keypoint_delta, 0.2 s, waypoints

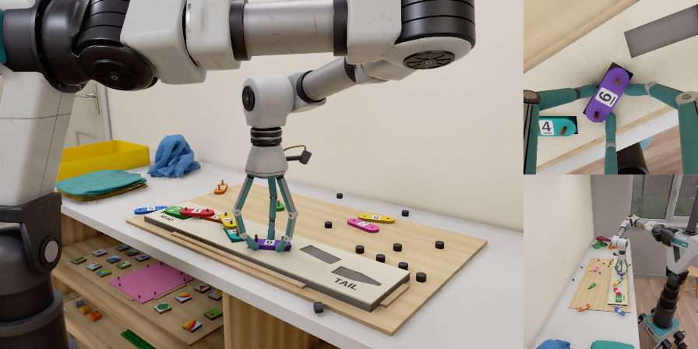R 4 371 841, 0 100 0, -21 0 -98, 41, tips 0 -27 199, 24 14 199, -23 13 199. Base. Camera 409, -1 26 96, 100 2 0

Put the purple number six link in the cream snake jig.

R500502500498499485504499514t500502500i498498500m502498500 B500500500
